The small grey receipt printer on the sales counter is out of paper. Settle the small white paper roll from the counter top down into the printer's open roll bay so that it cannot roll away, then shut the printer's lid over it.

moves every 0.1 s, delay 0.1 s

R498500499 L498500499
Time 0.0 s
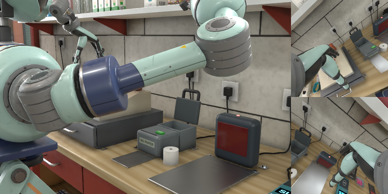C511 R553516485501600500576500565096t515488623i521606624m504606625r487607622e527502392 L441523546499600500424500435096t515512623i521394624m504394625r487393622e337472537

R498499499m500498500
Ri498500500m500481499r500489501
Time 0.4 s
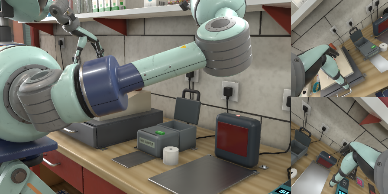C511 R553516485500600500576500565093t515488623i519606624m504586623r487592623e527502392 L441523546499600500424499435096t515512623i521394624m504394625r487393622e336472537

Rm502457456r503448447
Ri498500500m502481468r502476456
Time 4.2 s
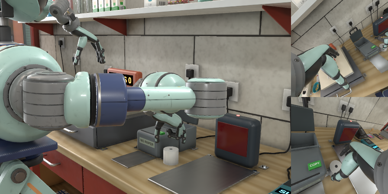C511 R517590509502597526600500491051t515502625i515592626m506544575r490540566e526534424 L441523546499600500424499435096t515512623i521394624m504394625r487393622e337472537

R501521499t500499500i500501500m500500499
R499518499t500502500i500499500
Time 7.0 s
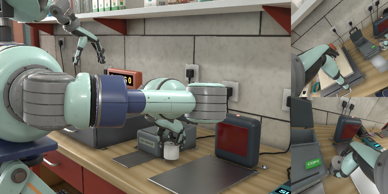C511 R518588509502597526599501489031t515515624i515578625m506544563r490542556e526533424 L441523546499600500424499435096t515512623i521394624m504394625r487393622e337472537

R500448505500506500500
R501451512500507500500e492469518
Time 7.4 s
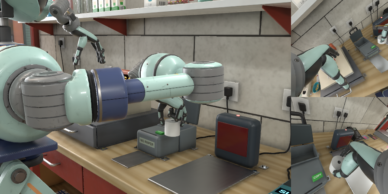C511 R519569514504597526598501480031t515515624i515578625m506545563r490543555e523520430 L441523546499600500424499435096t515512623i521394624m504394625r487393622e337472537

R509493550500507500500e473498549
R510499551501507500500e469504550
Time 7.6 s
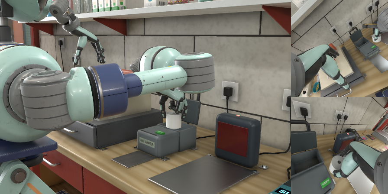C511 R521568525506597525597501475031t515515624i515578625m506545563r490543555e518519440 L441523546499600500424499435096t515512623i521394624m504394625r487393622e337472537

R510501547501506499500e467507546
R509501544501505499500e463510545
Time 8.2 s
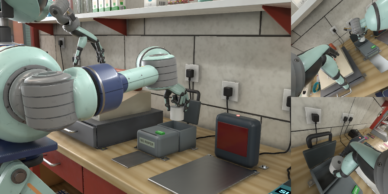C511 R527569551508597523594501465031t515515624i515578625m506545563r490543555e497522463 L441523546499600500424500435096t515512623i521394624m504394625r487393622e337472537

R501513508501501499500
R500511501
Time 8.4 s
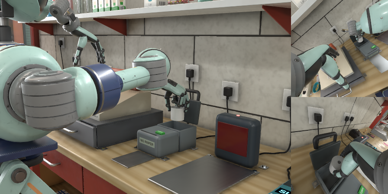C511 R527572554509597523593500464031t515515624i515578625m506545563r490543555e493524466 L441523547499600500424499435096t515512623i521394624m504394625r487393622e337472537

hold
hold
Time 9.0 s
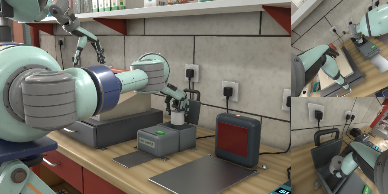C511 R527578554509597524593500464031t515515624i515578625m506545563r490543555e493527466 L441523546499600500424499435096t515512623i521394624m504394625r487393622e337472537

R498533497
R497531496 L498499499
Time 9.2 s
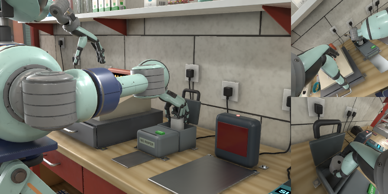C511 R528585554509597524593500464031t515515624i515578625m506545563r490543555e492531467 L441523546499600500424499435096t515512623i521394624m504394625r487393622e337472537

R497526496t500518497
R497519496
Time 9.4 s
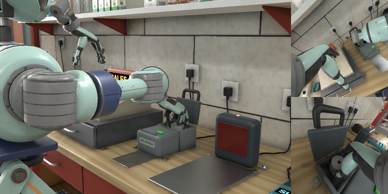C511 R527591554509597524593500464031t515515624i515578625m506545563r490543555e491534467 L441523547499600500424499435096t515512623i521394624m504394625r487393622e336472537

R497513495
R498506495
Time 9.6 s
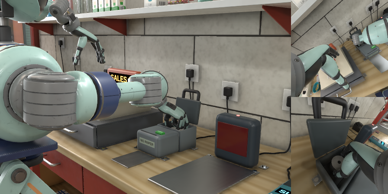C511 R527594554509597524593500464031t514515624i515578625m506545563r490543555e491536467 L441523546499600500424499435096t515512623i521394624m504394625r487393622e336472537

hold
hold
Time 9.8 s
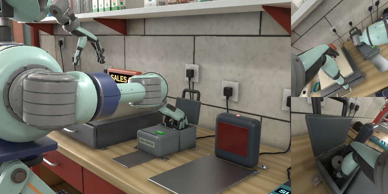C511 R527595554509597524593500464031t514515624i515578625m506545563r490543555e491536467 L441523546499600500424499435096t515512623i521394624m504394625r487393622e336472537

hold
Rt501509499i501491499
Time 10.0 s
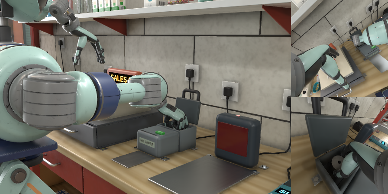C511 R527595554509597524593500464031t514515624i515578625m506545563r490543555e491536467 L441523546499600500424499435096t515512623i521394624m504394625r487393622e336472537

Rt500499500i500499500
Ri500501500
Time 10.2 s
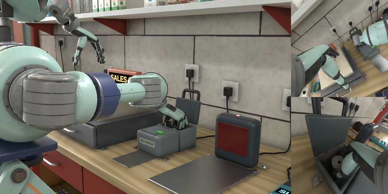C511 R527595554509597524593500464033t514514624i515578625m506545563r490543555e491536467 L441523546499600500424499435096t515512623i521394624m504394625r487393622e336472537

hold
Rt500499500i500501500
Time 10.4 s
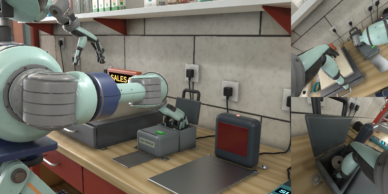C511 R527595554509597524593500464034t514513624i515579625m506545563r490543555e491536467 L441523546499600500424499435096t515512623i521394624m504394625r487393622e336472537

Ri500501500
Rt500497500i500504500
hold
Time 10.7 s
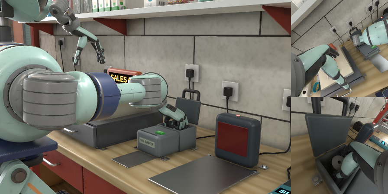C511 R527595554509597524593500464036t514512624i514580625m506545563r490543555e491536467 L441523546499600500424499435096t515512623i521394624m504394625r487393622e336472537

Rm500500502r500499502
Rm500499506r500499505
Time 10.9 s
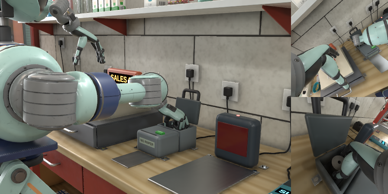C511 R527595554509597524593500464039t514510624i514583625m506545563r490543556e491536467 L441523546499600500424499435096t515512623i521394624m504394625r487393622e336472537

Rt501500500m500498507r500499505
Rm500499507r500499505
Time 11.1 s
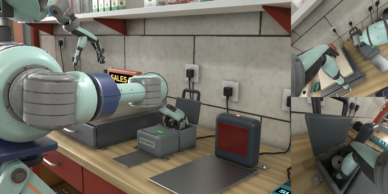C511 R527595554509597524593500464039t514510624i514583625m506544568r490542560e491536467 L441523546499600500424499435096t515512623i521394624m504394625r487393622e336472537

Rm500500506r500499505
Rr500499505
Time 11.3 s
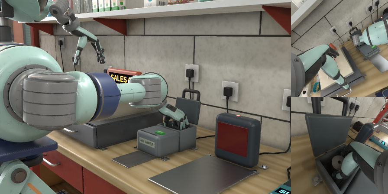C511 R527595554509597524593500464038t515510624i514583625m506543572r490541562e491536467 L441523546499600500424499435096t515512623i521394624m504394625r487393622e336472537

R498493496
R498484496m500500501r500499502
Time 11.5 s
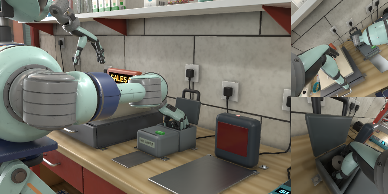C511 R527594554509597524593500464038t515510624i514583625m506544574r490541565e491536467 L441523546499600500424499435096t515512623i521394624m504394625r487393622e336472537

R498472496
R498462496499499499500
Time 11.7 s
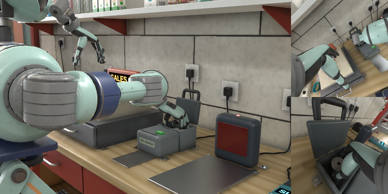C511 R528589554509596525593500464038t515510624i514583625m506543574r490540566e492533467 L441523546499600500424499435096t515512623i521394624m504394625r487393622e336472537

R497459495499495497500
R496463494498490493500
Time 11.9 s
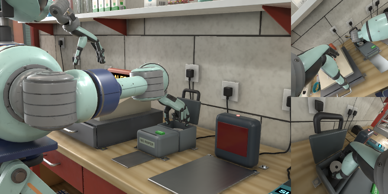C511 R527581554510597524594498467038t515510624i514583625m506543574r490540566e493528466 L441523546499600500424499435096t515512623i521394624m504394625r487393622e336472537

R496468494498486491500
R496472495498485490500e510494493
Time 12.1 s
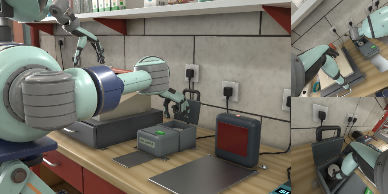C511 R527574553515596524597491476038t515510624i514583625m506543574r490540566e497524463 L441523546499600500424499435096t515512623i521394624m504394625r487393622e336472537

R498473497498485490500e509498492
R499474498497485490500e507498493
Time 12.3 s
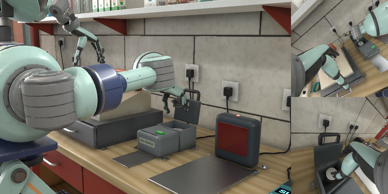C511 R527568553519595524598484487038t515510624i514583625m506543574r490540566e501522460 L441523546499600500424499435096t515512623i521394624m504394625r487393622e336472537

R501473500497485490500e505496495
R503473502498485490500e504491495
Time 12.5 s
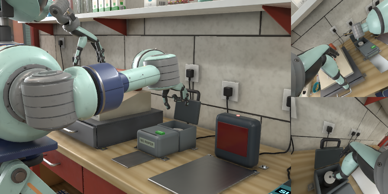C511 R527563553523594524597476498038t515510624i514583625m506543574r490540566e503520458 L441523546499600500424499435096t515512623i521394624m504394625r487393622e336472537

R504475503498485490500e502487497
R504476502498486491500
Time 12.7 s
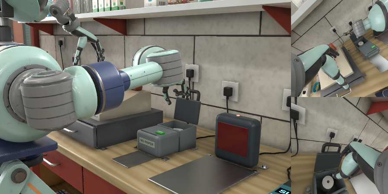C511 R529558554528593526595469509038t515510624i514583625m506543574r490540566e505516456 L441523546499600500424499435096t515512623i521394624m504394625r487393622e336472537

R502481502498489493500
R502486501499492495500
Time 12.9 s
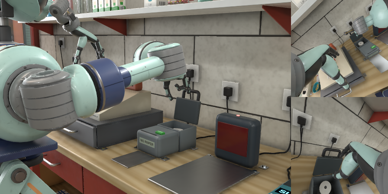C511 R530553555530591527592464517038t515510624i514583625m506543574r490540566e506513454 L441523546499600500424499435096t515512623i521394624m504394625r487393622e336472537

R501491500500495497500
hold
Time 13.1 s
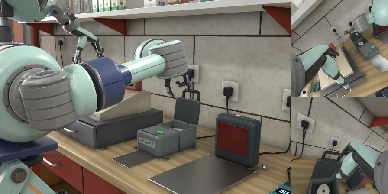C511 R530551555532591528590462521038t515510624i514583625m506543574r490540566e506512453 L441523546499600500424499435096t515512623i521394624m504394625r487393622e336472537

hold
hold
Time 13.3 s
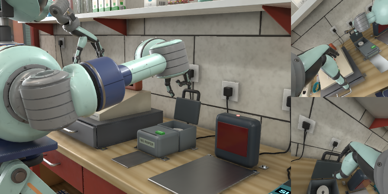C511 R530551555532591528590462521038t515510624i514583625m506543574r490540566e507512453 L441523546499600500424499435096t515512623i521394624m504394625r487393622e336472537

hold
hold
R499500498
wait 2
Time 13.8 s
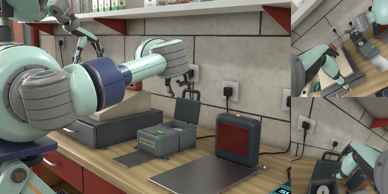C511 R530551555532591528590462521038t515510624i514583625m506543574r490540566e507512453 L441523546499600500424499435096t515512623i521394624m504394625r487393622e336472537

hold
R505496504499497499500t500504500i500496500
R511493510497494498500t500507500i500493500
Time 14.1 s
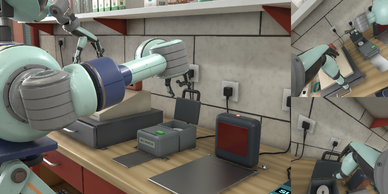C511 R531551555532591528590462522038t515510624i514583625m506543574r490540566e506512453 L441523546499600500424499435096t515512623i521394624m504394625r487393622e336472537

R515492514497492497500t500510500i500490500
R515493515497492497500t500511500i501489500
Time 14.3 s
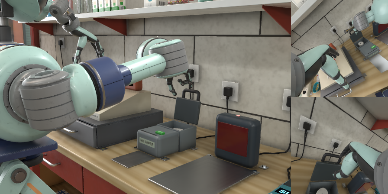C511 R534550558532591527588461527032t515514624i514578625m506543574r490540566e505512454 L441523546499600500424499435096t515512623i521394624m504394625r487393622e336472537

R515497513498493497500t500510500i501489500e489516515
R513501511499494498500t500509500i501488500e490522515
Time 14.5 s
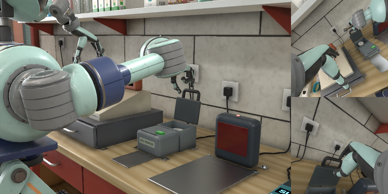C511 R537549562532591527586460533022t515521624i515572625m506543574r490540566e504513456 L441523546499600500424499435096t515512623i521394624m504394625r487393622e336472537

R510508508499496499500t500509500i500488500e489523515
R507511506t500510500i500495500
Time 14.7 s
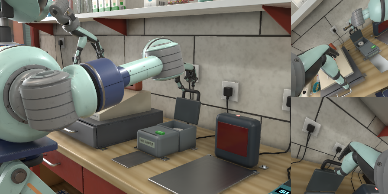C511 R540549564532591527584460537013t515526624i516565626m506543574r490540566e503516457 L441523546499600500424499435096t515512623i521394624m504394625r487393622e336472537

R504514503t500509500i500495500
R502512501t500503500i500497500
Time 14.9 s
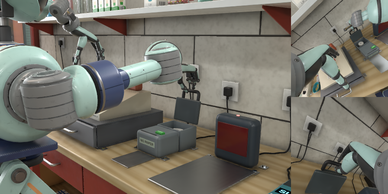C511 R542552566532591527583460537005t515532624i516561626m506543574r490540566e502518458 L441523546499600500424499435096t515512623i521394624m504394625r487393622e336472537

R500507499t500499500i500498500
R498501497t501503499i501494498m500500499r500500499
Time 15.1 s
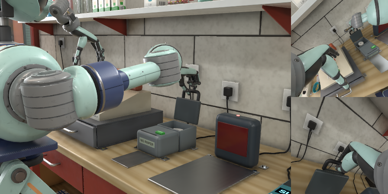C511 R543555567532591527583459538002t515534624i516559626m506543574r490540566e502520459 L441523546499600500424499435096t515512623i521394624m504394625r487393622e336472537

R494497493499500501500t501511497i502489496m500500497r500500497
R488496489498500502500t501514496i502487495
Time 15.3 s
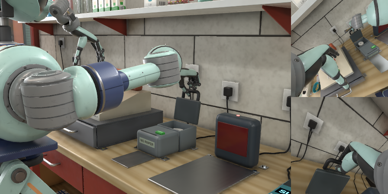C511 R543555566532591527583459537001t515535624i516557625m506543574r490540566e503519458 L441523546499600500424499435096t515512623i521394624m504394625r487393622e336472537

R479495482497500503500m500500497r500500497
R472496476496500505500i501491497m500500497r500500497e507493491
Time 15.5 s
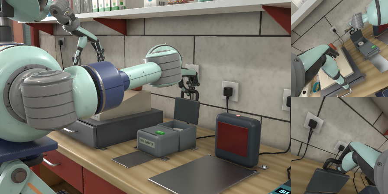C511 R540555564531592525584462538000t515537624i516554624m506544571r490540563e505518456 L441523547499600500424499435096t515512623i521394624m504394625r487393622e336472537

R467501471495500506500m500500497
R464507468495500507500i501493498m500500497r500500497
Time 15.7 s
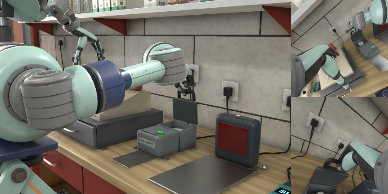C511 R534555559527594523585466539000t515537624i517553624m506544570r490540562e508515452 L441523547499600500424499435096t515512623i521394624m504394625r487393622e336472537

R464515468494500507500t502509497i501495498m500500497r500501497
R466520470494500507500t502507498i501497499m500500497
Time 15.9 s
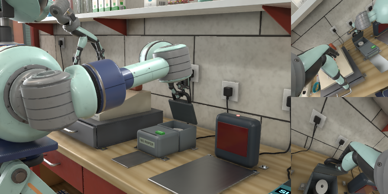C511 R527558553523595520587471541000t515538624i517552624m506544568r490540560e510515449 L441523547499600500424499435096t515512623i521394624m504394625r487393622e336472537

R470527474494500507500t501504498i500498499m500500497r500501497
R475530478494500507500t501503499i500498499r500501498e504523499
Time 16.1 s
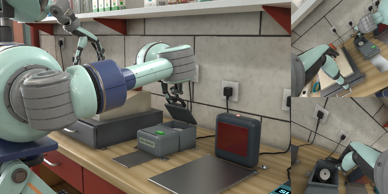C511 R520563547518597516588477542000t515539623i517554624m506544566r490541558e512516447 L441523547499600500424499435096t515512623i521394624m504394625r487393622e336472537

R480530483494500506500t501501499i500498499m500501498r500501499e502525501
R486527487495500505500t501502500i501495499m500501500e500522503
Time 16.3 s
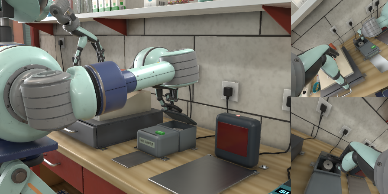C511 R516570543514598512589483543000t515539623i516555625m506544565r490542557e513521447 L441523546499600500424499435096t515512623i521394624m504394625r487393622e336472537

R491523491496500504500t501504499i501492498m500501499r500501500
R493521493497500503500t501507498i502489496
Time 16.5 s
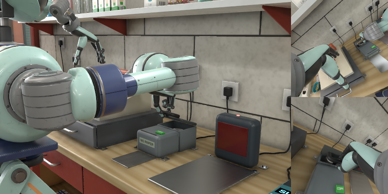C511 R513576541511599509589487543000t516538623i517556625m506545564r490542557e514524447 L441523547499600500424499435096t515512623i521394624m504394625r487393622e336472537

R495518495498500502500t500506498i501492497m500500499r500501499
R496514496498500502500t500502499i501495498
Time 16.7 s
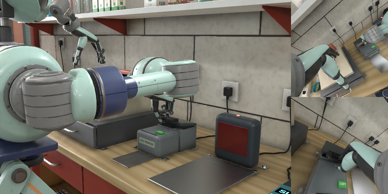C511 R512580540509599507590489543000t516540623i517554625m506545564r490543557e514526447 L441523547499600500424499435096t515512623i521394624m504394625r487393622e336472537

R497507497t499500500i500497499
R497502498i500498499m500500501r500500501
